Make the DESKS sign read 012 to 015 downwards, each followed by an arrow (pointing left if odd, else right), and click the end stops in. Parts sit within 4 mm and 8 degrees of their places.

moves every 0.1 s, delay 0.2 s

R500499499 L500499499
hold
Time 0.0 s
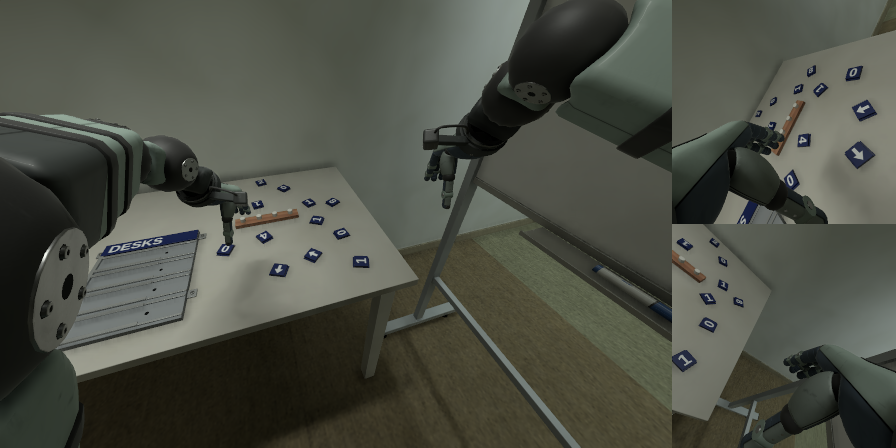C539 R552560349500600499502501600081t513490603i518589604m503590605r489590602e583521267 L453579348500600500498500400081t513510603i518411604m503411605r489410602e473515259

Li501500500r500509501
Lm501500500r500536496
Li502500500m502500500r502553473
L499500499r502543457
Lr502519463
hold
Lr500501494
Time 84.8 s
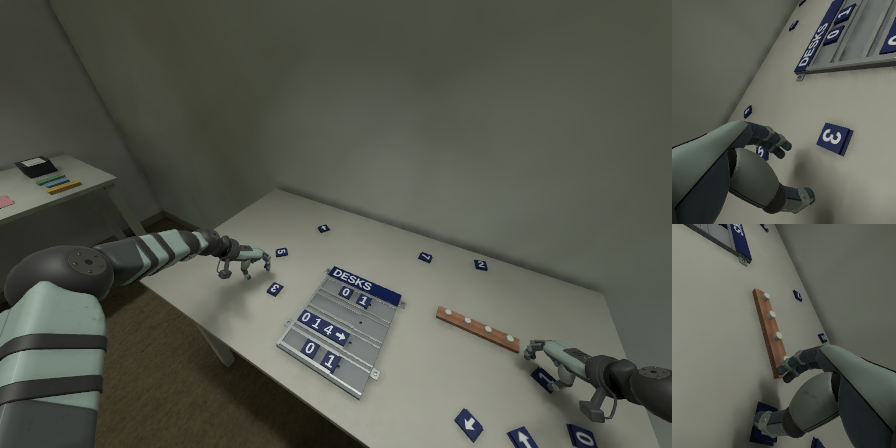C539 R619650305500600500487500599047t512509604i519569605m505569605r492534555e619541246 L441649375500600500425500434048t513491605i520430606m505430606r492466555e418565301

B516499440
B518498434
B520498428
B521498423
B521498420
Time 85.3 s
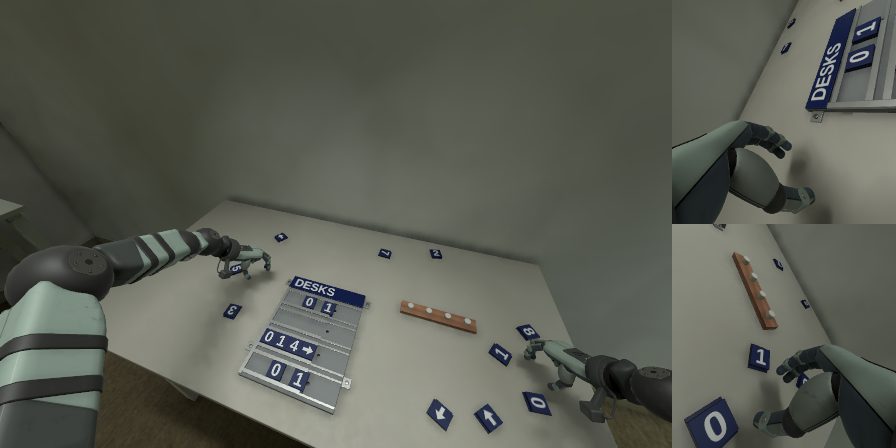C539 R619650305500600500487500599047t512509604i519569605m505569605r492534555e619541245 L441649375500600500425500434048t513491605i520430606m505430606r492466555e420565303

B522497419
B523497418
B523497417
B522497418
B521497420
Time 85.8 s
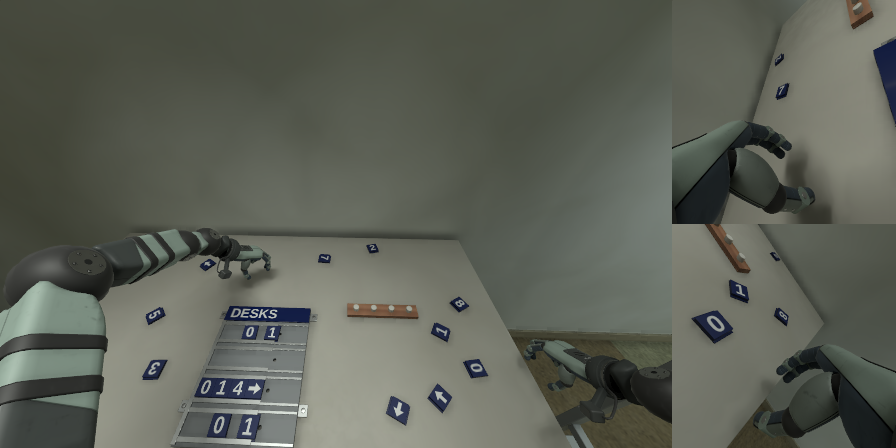C539 R619650305500600500487500599047t512509604i519569605m505569605r492534555e619541245 L441649375500600500425500434048t513491605i520430606m505430606r492466555e420565303

B520498425
B520498428
B518498434
B516498440
B514499447
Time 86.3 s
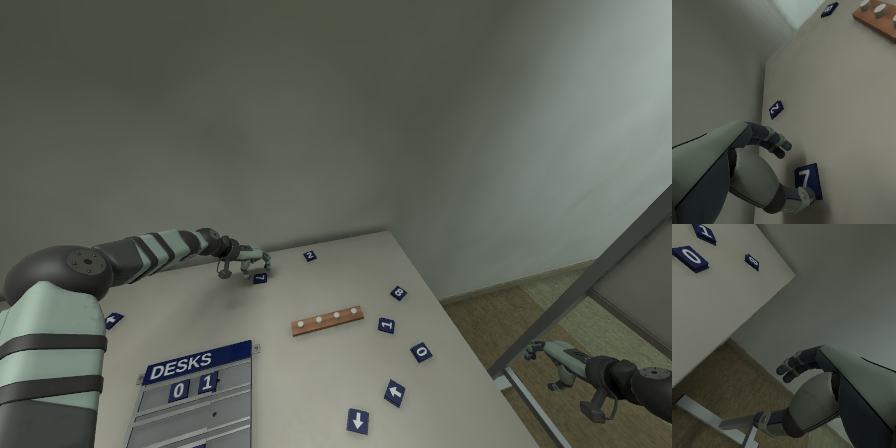C539 R619650305500600500487500599047t512509604i519569605m505569605r492534555e619541245 L441649375500600500425500434048t513491605i520430606m505430606r492466555e419565302

B512499455
B510500462
B508500471
B505500481
B503499490
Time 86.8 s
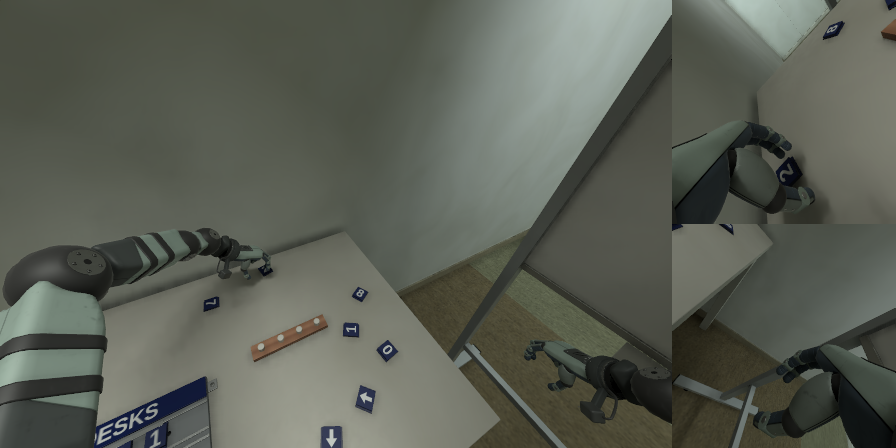C539 R619650305500600500487500599047t512509604i519569605m505569605r492534555e618541246 L441649375500600500425500434048t513491605i520430606m505430606r492466555e417565300

hold
hold
hold
hold
hold
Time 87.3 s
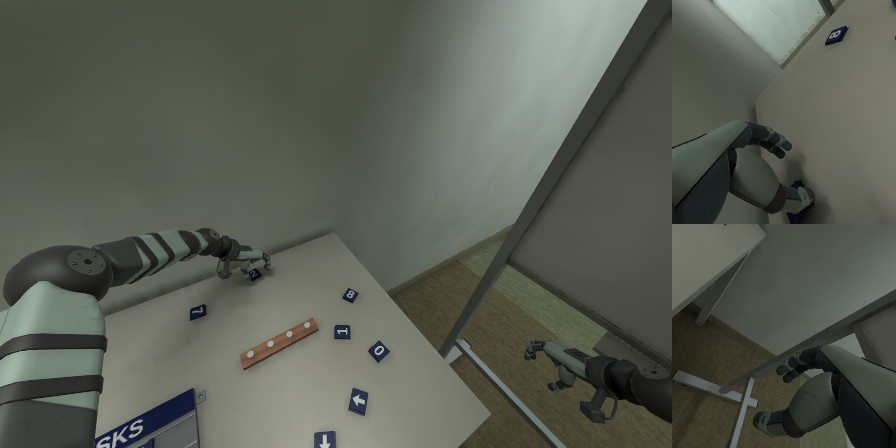C539 R619650305500600500487500599047t512509604i519569605m505569605r492534555e618541247 L441649375500600500425500434048t513491605i520430606m505430606r492466555e417565299

hold
L493500505
L486502512500499500500
L483505516
L485507515
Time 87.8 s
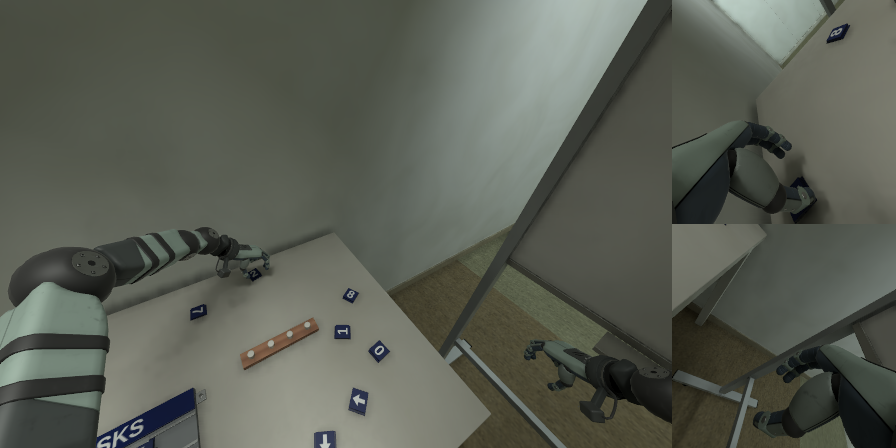C539 R619650305500600500487500599047t512509604i519569605m505569605r492534555e618541247 L438649378500600500426500433048t513491605i520430606m505430606r492466555e417568300

L491505508
L497501502501499500500
hold
hold
hold
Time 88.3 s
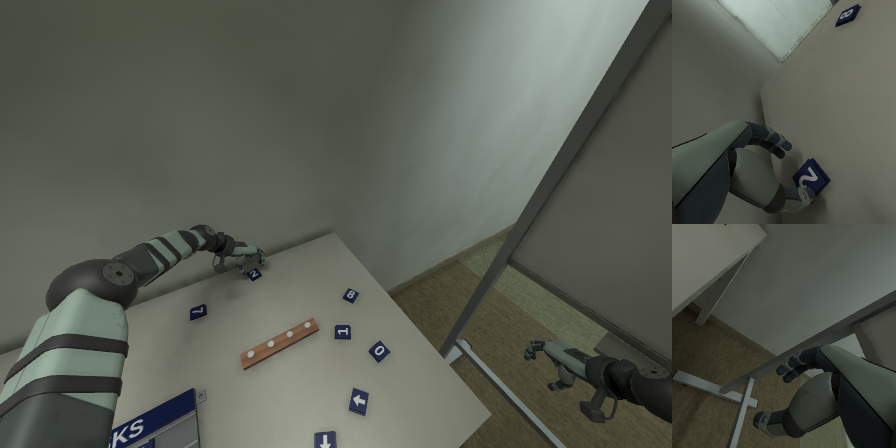C539 R619650305500600500487500599047t512509604i519569605m505569605r492534555e618541247 L434651382500600500426500433048t513491605i520430606m505430606r492466555e419574302

L499500499
hold
L499500498
hold
hold
hold
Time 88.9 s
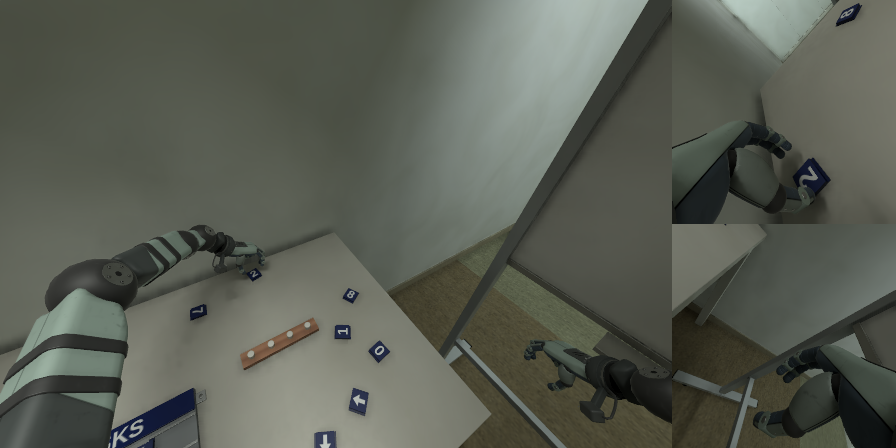C539 R619650305500600500487500599047t512509604i519569605m505569605r492534555e618541247 L434652382500600500426500433048t513491605i520430606m505430606r492466555e418574301

L497507501500499500500
L494514503500498500500
L495518503
L497517501
L499513500
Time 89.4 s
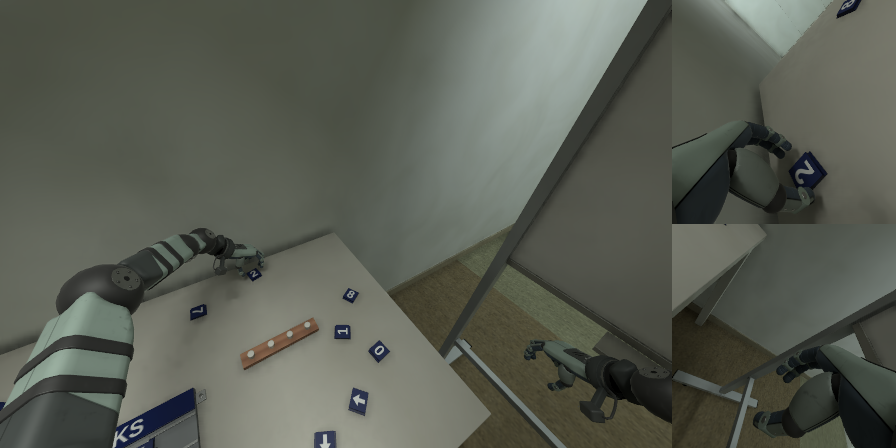C539 R619650305500600500487500599047t512509604i519569605m505569605r492534555e618541247 L432657383500600500427500431048t513491605i520430606m505430606r492466555e420580302

L500508499t500498500i500501500m500503500
Lt500495500i500504500m500506500
L500501498
L499501498t500495500i500505500m500506500
Lt500496500i500505500m500506500
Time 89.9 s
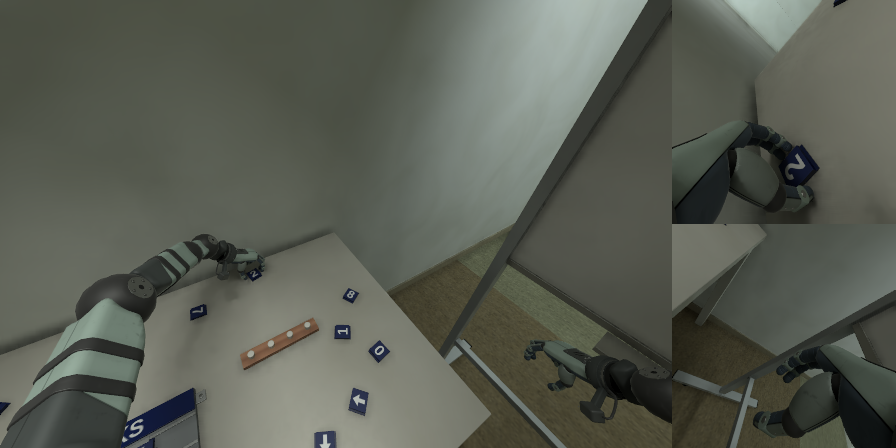C539 R619650305500600500487500599047t512509604i519569605m505569605r492534555e618541247 L432661384500600500427500431041t513487605i520433606m505434606r492466555e420584303

Lt500496500i500506500m500506500
Lt500499500i500506500m500503500
Lt500498499i500502499m500502499
Lt501492499i500503499m500504499r500500499
Lt501485497i499505498m500506498r500500497
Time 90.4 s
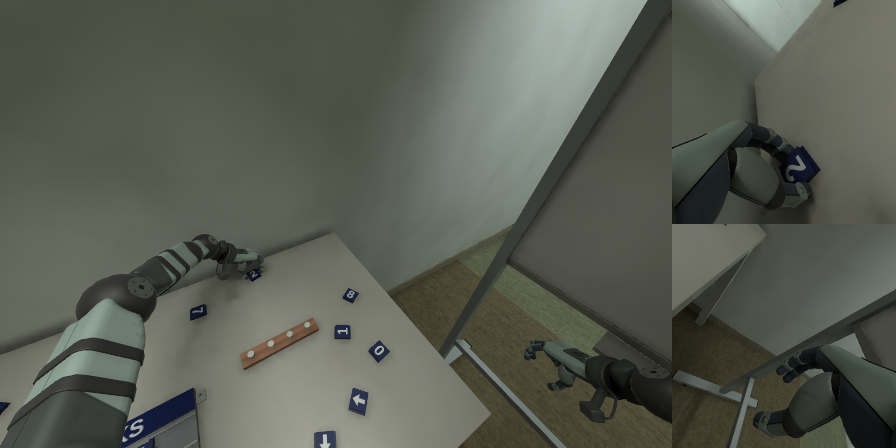C539 R619650305500600500487500599047t512509604i519569605m505569605r492534555e618541247 L432661384500600500427500431034t513486604i520439605m505439605r492466555e420584303

Lt501484497i499507499m500507498
hold
Li499508499m500508498r500500498
Lr500500498
Lr500500498
hold
L499498498m500507498r500500498
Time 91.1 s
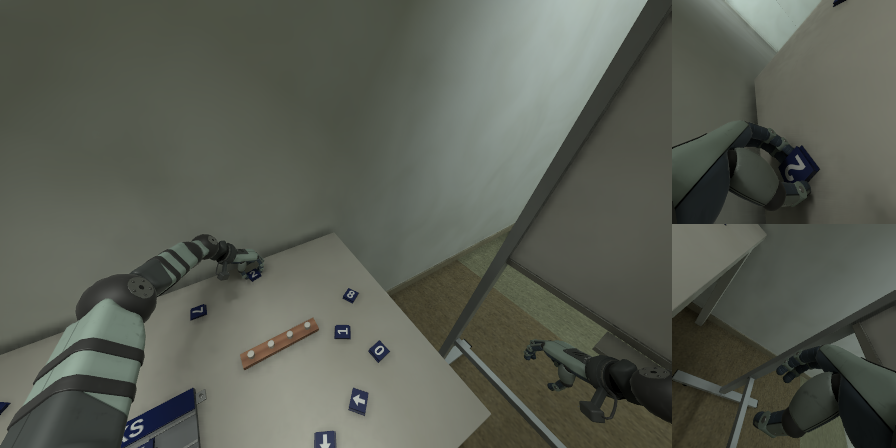C539 R619650305500600500487500599047t512509604i519569605m505569605r492534555e618541247 L432661384500600500427500431032t513484604i520439605m505439605r492466551e420584303

L499494498
L500488498
L506483494500502500500r500499498
L514480488500504500500
L526478478500508500500
L536476470500511500500
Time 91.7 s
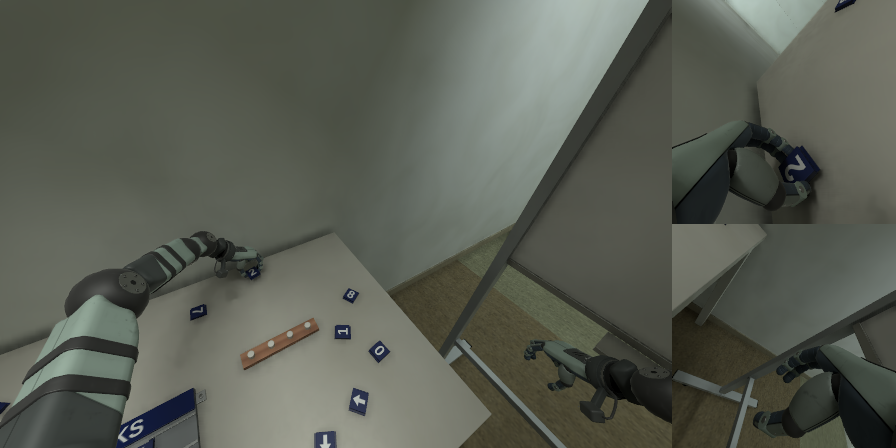C539 R619650305500600500487500599047t512509604i519569605m505569605r492534555e618541247 L434656382500600500426500433032t513484604i520439606m506439605r492465548e419575302

L542477465500513500500r499499499
L545481463500514500500
L545488462499514500500
L545492462499514499500e508481496
L544496462500514499500e509486498
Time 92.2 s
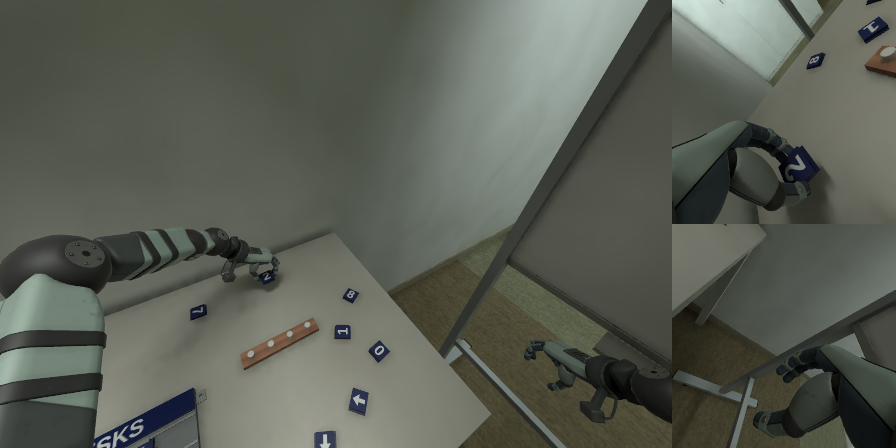C539 R619650305500600500487500599047t512509604i519569605m505569605r492534555e618541247 L455645366500600500413500450032t513484604i520439606m506439605r491464546e421555298

L545497463500515500500e513488500
L544499463500514500500
L545500463500514500500
L545502462499514500500
L544503463499514500500
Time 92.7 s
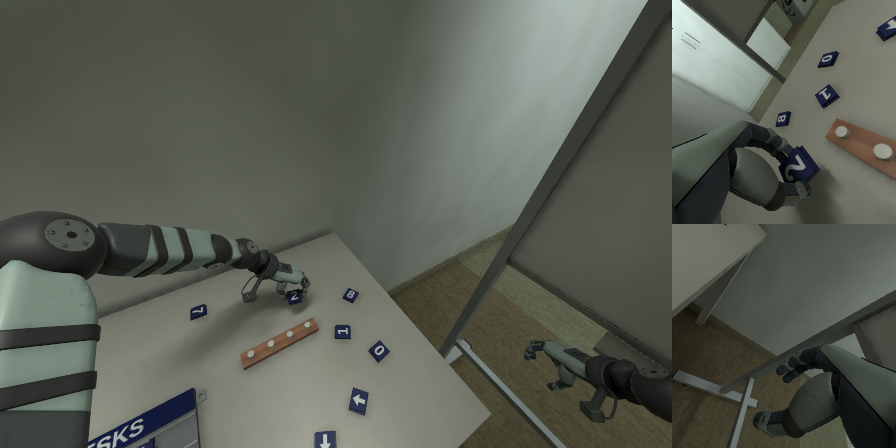C539 R619650305500600500487500599047t512509604i519569605m505569605r492534555e618541247 L479644347500600500404500474032t513484604i520439606m506439605r491464546e428548297

L542506464500513499500
L539507467500512499500
L529507474500510500500
L519505483500506500500
L508502492500503499500
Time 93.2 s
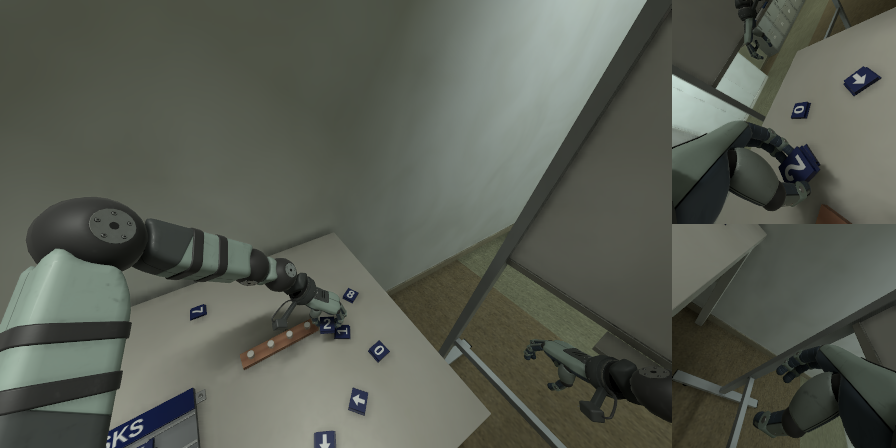C539 R619650305500600500487500599047t512509604i519569605m505569605r492534555e617541247 L502647329500600500400500498032t513484604i520439606m506439605r491464546e441547300

hold
hold
hold
hold
hold
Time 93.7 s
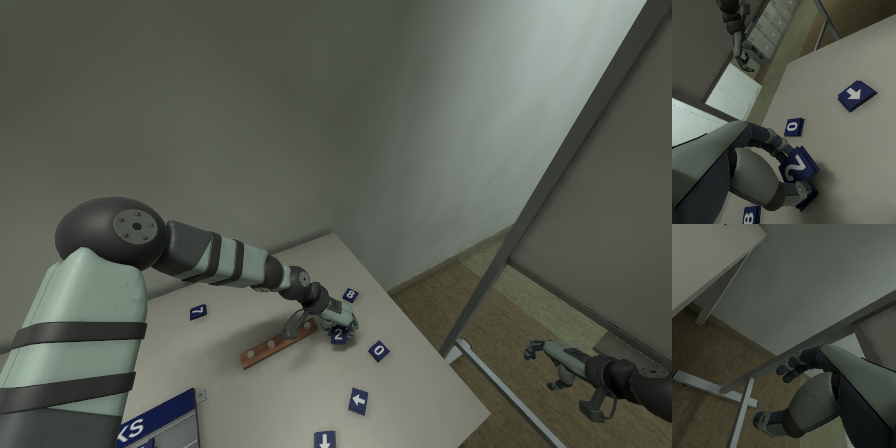C539 R619650305500600500487500599047t512509604i519569605m505569605r492534555e617541247 L505648326500600500400500502032t513484604i520439606m506439605r491464546e442548301

B499501503
B495506513
B490512528
L497499498 B485519543
B481524555
B477528564
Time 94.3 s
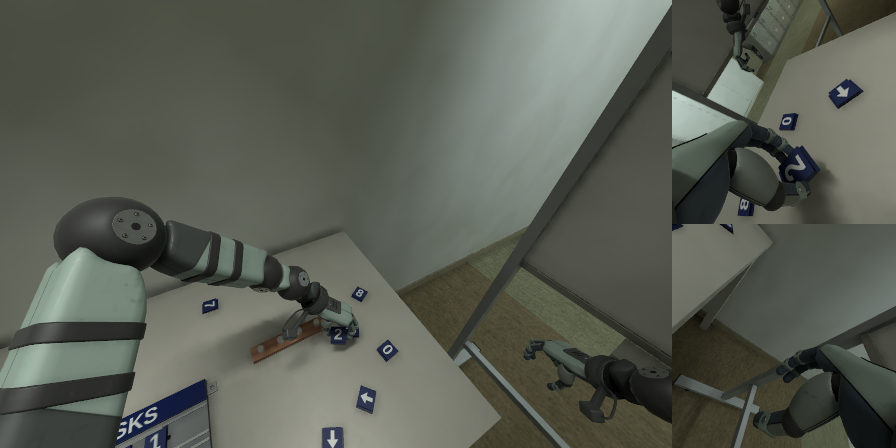C539 R618650304499600500487500599047t512509604i519569605m505569605r492534555e616540246 L504648325500600500400500502032t513484604i520439606m506439605r491464546e440547300

B474530570
B473531574
B474530574
B475529571
B477527563
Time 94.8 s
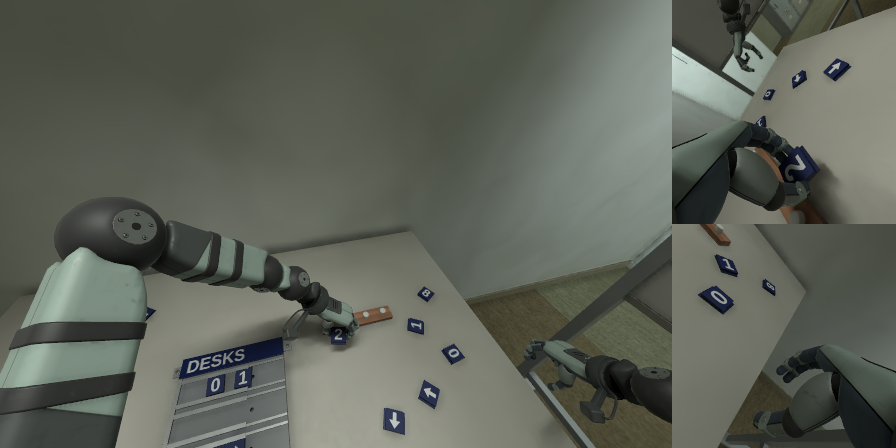C539 R619650305500600500487500599047t512509604i519569605m505569605r492534555e618541247 L505648326500600500400500502032t513484604i520439606m506439605r491464546e442547301

B480523554
B485519544
B490513529
B495506514
hold
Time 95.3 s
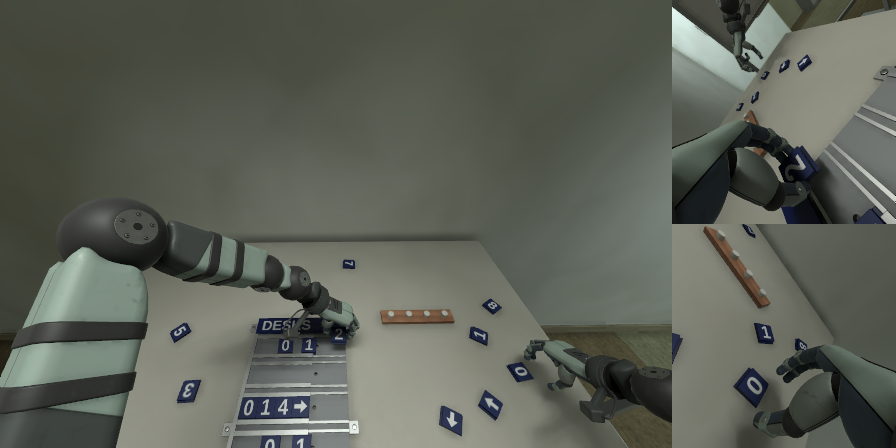C539 R619650305500600500487500599047t512509604i519569605m505569605r492534555e619541248 L506648326501600500400501502032t513484604i520439606m506439605r491464546e443548301

hold
hold
hold
hold
R499507501e503508510 L497507498503500500500
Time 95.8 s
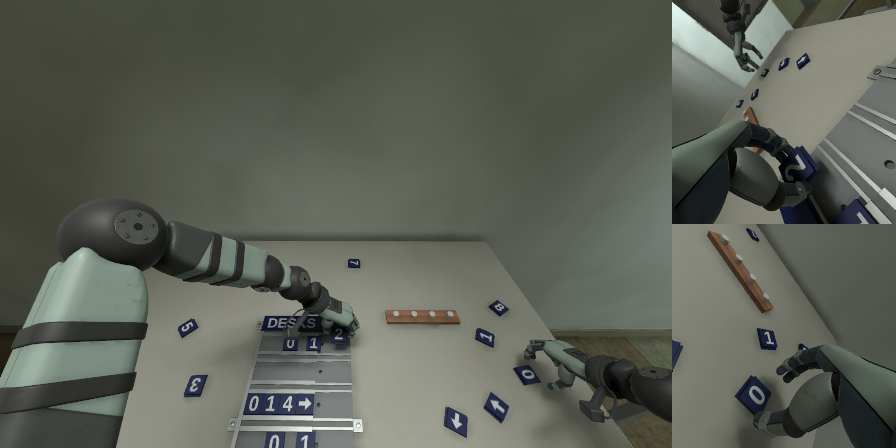C539 R618650305500600500487500599047t512509604i519569605m505569605r492534555e617541247 L505648326500600500400500502032t513484604i520439606m506439605r491464546e442548301

R501518504500499500500e505515518 L497516498505500500500
R502524505e505519521 L498520499505500499500
R501522503500499500500e504518518 L498519499504500499500
R499515500e504514512 L498514498503499500500
R498508499t500502500i500498500m500498500 L498508497
